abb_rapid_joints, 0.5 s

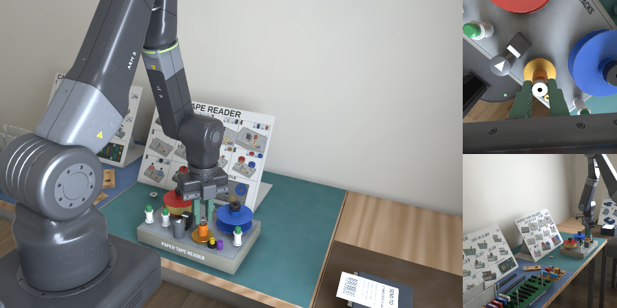R joints 7 44 119 1 17 -58, 370 -105 850, 0 0 -100, 76 -65 0, 20. Torso joints 510. Base. Camera -298 -470 1389, 82 36 -43, 42 -91 4
MoveAbsJ [7.4,44.3,118.9,0.5,16.8,-57.6], vmax, fine, tool0;
g_MoveTo 20.4;
Set_torso [510.0];
Set_base [0.0,0.0,0.0];

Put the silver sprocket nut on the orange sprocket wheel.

MoveAbsJ [7.4,44.6,119.0,0.4,16.4,9.2], vmax, fine, tool0;
g_MoveTo 0.0;
Set_base [0.0,0.2,0.0];
